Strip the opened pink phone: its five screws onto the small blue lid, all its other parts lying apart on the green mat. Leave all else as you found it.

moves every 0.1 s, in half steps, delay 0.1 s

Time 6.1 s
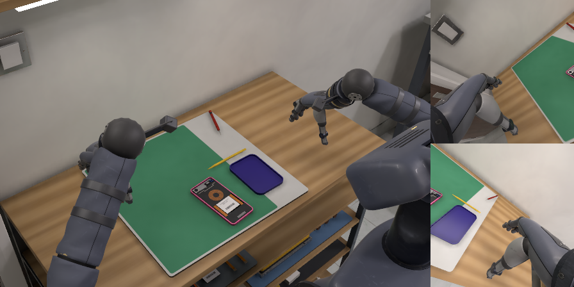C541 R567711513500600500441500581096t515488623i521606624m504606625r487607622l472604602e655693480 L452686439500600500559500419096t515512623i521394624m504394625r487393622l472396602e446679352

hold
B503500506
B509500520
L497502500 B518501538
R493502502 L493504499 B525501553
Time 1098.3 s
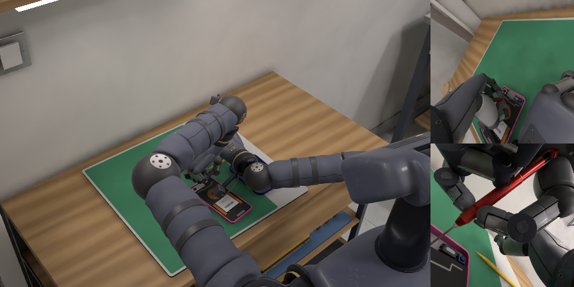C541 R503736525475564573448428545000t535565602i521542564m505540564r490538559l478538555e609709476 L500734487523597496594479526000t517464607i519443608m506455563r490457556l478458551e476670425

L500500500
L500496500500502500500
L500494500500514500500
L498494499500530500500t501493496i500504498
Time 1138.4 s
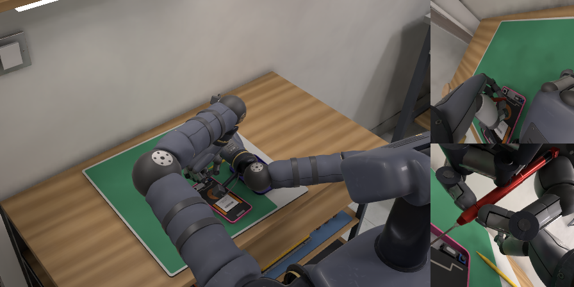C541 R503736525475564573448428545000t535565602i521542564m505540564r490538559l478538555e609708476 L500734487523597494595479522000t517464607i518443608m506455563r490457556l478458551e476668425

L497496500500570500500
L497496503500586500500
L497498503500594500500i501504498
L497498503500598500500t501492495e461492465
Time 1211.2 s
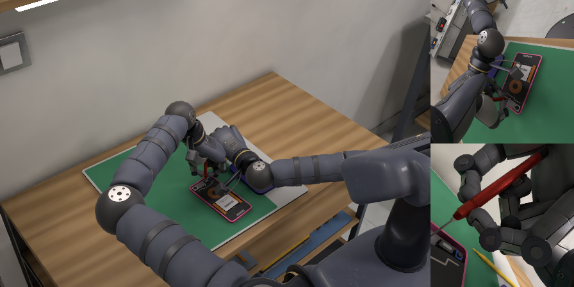C541 R505736526475564573448428545000t535565602i521542564m505540564r490538559l478538555e610709476 L499734490477597507404479480000t518464607i519443608m506455563r490457556l478458551e460679412

L500504500500494500500
L500504500500490500500
L498504499500486500500
L498506499500480500500
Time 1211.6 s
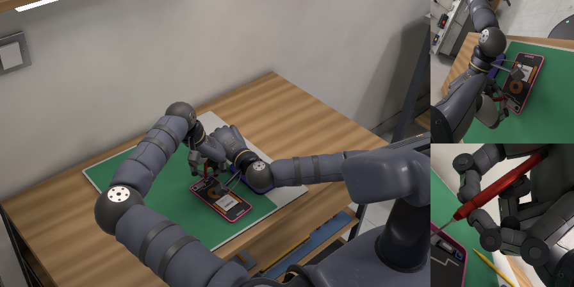C541 R505736526475564573448428545000t535565602i521542564m505540564r490538559l478538555e610708476 L499734490477597505406479475000t518464607i519443608m506455563r490457556l478458551e460678411

L498506499500476500500
L498506499499472502500e495486493
L497506500499470502500
L498504499500470500500
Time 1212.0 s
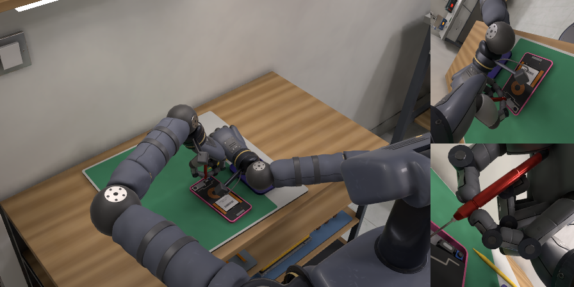C541 R505736526475564573448428545000t535565602i521542564m505540564r490538559l478538555e610709476 L498734490476597501412478457000t518464607i519443608m506455563r490457556l478458551e458677410

L498506499500470500500
L498506499500470500500
L498504499500470500500
L498506499500468500500
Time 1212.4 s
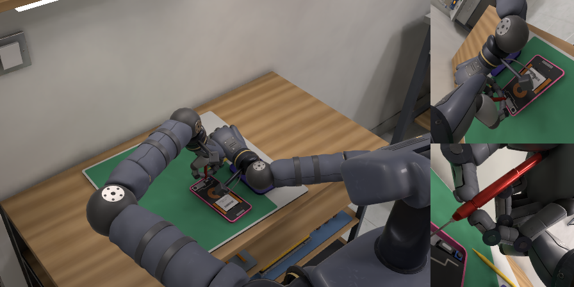C541 R505736526475564573448428545000t535565602i521542564m505540564r490538559l478538555e610709476 L498734490476597496424479439000t518464607i519443608m506455563r490457556l478458551e457675408

L498506499500468500500
L498504499500470500500
L498506499499470502500
L498506499499470502500e503484503
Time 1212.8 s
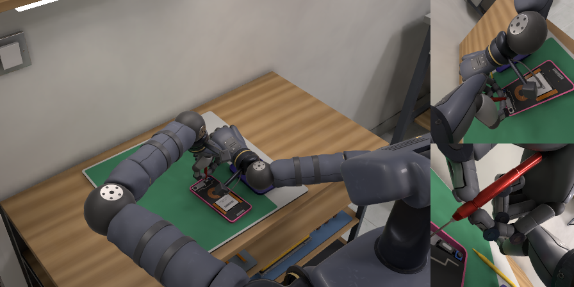C541 R505736526475564573448428545000t535565602i521542564m505540564r490538559l478538555e610709476 L498734490478597490440479423000t518464607i519443608m506455563r490457556l478458551e456673407

L498506499500470500500
L498506499500470500500
L498504499498470499500
L498506499498470499500
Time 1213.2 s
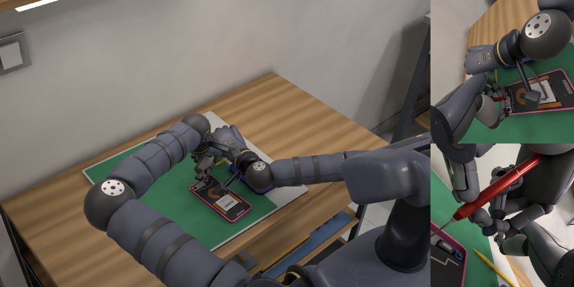C541 R505736526475564573448428545000t535565602i521542564m505540564r490538559l478538555e610709476 L498734489481597486459479411000t518464607i519443608m506455563r490457556l478458551e457670407

L498506499499470502500
L498504499499470502500
L498504499499476502500e506488505
L498506499500484500500
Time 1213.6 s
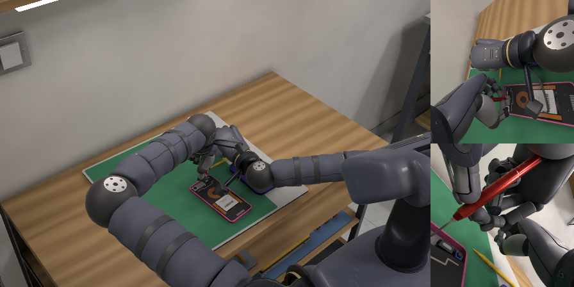C541 R505736526475564573448428545000t535565602i521542564m505540564r490538559l478538555e610709476 L498734489485597481479478405000t518464607i519443608m506455563r490457556l478458551e458668408

L500506497500492500500
hold
hold
L500506500
